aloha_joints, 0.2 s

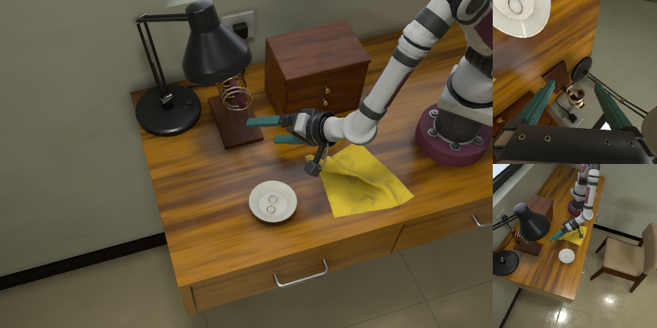R joints 29 34 119 -108 56 -163, 290 -366 145, -6 -82 -57, 38 -55 74, 80. Camera 948 -53 1060, -50 -28 -82, -47 88 -1
[0.502, 0.601, 2.069, -1.888, 0.984, -2.848, 1.00]

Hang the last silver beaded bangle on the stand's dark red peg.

done
